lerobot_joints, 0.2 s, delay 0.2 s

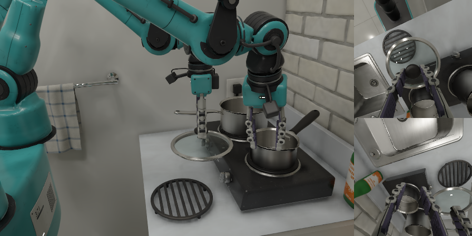R joints -3 34 122 11 79 -58, 652 -98 234, 18 19 -97, -86 50 -6, 42. L joints -12 29 130 0 90 2, 541 71 204, -1 -1 -100, 17 98 -1, 39. Torso joints 294. Camera 370 -642 550, 13 91 -39, 98 -17 -6
{"right_j1.pos": -3.2, "right_j2.pos": 33.7, "right_j3.pos": 122.0, "right_j4.pos": 10.6, "right_j5.pos": 79.0, "right_j6.pos": -58.1, "right_grip.pos": 36, "left_j1.pos": -11.7, "left_j2.pos": 28.6, "left_j3.pos": 130.0, "left_j4.pos": 0.5, "left_j5.pos": 90.2, "left_j6.pos": 1.7, "left_grip.pos": 34, "t1.pos": 294.4}

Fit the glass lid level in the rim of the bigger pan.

{"right_j1.pos": -3.2, "right_j2.pos": 33.6, "right_j3.pos": 121.9, "right_j4.pos": 10.6, "right_j5.pos": 79.0, "right_j6.pos": -58.1, "right_grip.pos": 36, "left_j1.pos": -4.4, "left_j2.pos": 32.5, "left_j3.pos": 115.9, "left_j4.pos": 0.3, "left_j5.pos": 89.9, "left_j6.pos": -5.6, "left_grip.pos": 25, "t1.pos": 294.5}
